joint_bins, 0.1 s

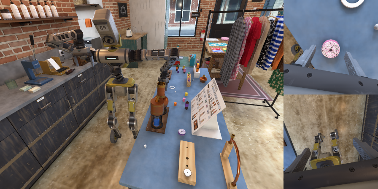R joints 133 41 -95 114 -50 99 -106, 315 -134 436, 0 0 -100, 0 -100 0, 110. L joints 122 76 106 122 112 47 -68, -93 446 39, 0 0 -100, 68 73 0, 74. Torso joints 452. Base. Camera 1224 426 751, -85 -14 -51, -14 99 -4

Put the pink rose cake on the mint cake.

128 128 128 128 128 128 128 255 129 131 130 126 129 126 127 171 128 128 128 128
